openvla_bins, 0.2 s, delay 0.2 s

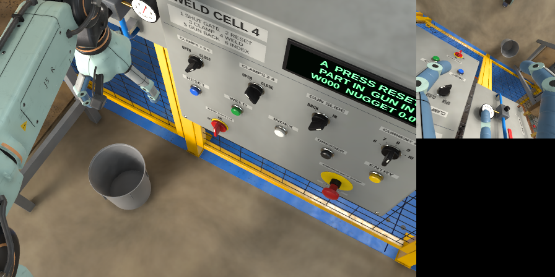R -159 -104 802, 11 32 94, -88 -42 25, 119, tips 0 -68 146, 58 34 147, -58 34 147. Camera 1941, -5 -42 -91

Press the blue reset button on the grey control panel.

134 133 147 150 135 115 160 128 132 128 123 125 128 133 125 128
